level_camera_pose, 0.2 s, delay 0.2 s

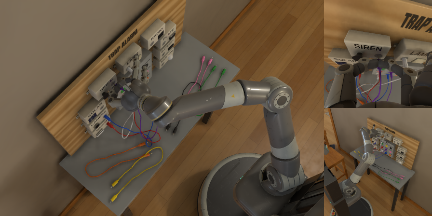R -139 1140 559, -60 54 59, 63 -13 77, 0, tips 0 -10 156, 30 126 155, 0 8 157, -30 126 155. Base. Camera 1490, 2 92 38, 100 -3 0
R465785390440554559563487577000t500500500i500500500m500500500r500500500 B500500500

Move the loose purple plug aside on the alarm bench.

R465785390440554559563487577023t500486501i500499502m500514503r500499501
